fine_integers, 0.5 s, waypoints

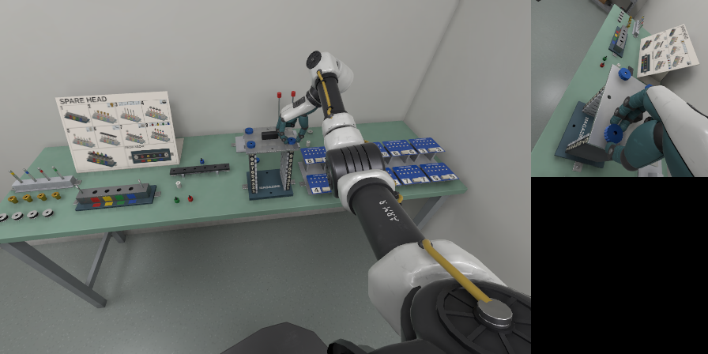R 587 -412 244, 0 1 -100, 50 87 0, 23, tips 15 26 124, 24 64 125, 7 63 125, -10 40 66, -21 39 60. Base. Head -28 45. Camera 69 -42 713, 62 -33 -71, -47 -88 0
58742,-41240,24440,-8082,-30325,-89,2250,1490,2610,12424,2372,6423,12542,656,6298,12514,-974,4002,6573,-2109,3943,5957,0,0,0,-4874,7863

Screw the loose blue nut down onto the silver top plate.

58652,-41269,24381,-18905,-25048,-72,562,1613,4184,12019,2290,5526,12376,588,5715,12227,-966,3998,6052,-2026,4050,5537,26,2,0,-4867,7866
